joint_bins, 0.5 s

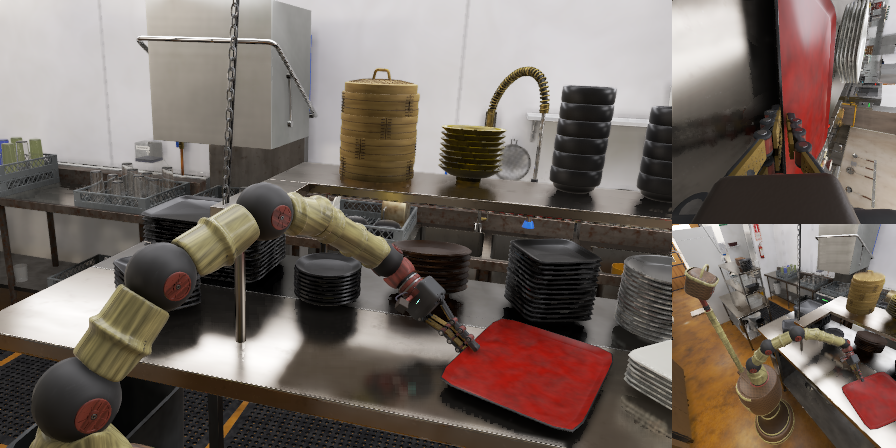R joints 40 42 17 62 -64 66 24, 479 -681 27, -43 -72 -55, -29 -47 83, 6. Torso joints 361. Camera -683 -453 643, 96 7 -28, 9 -100 4

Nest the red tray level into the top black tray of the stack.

128 127 128 128 128 129 128 1 128
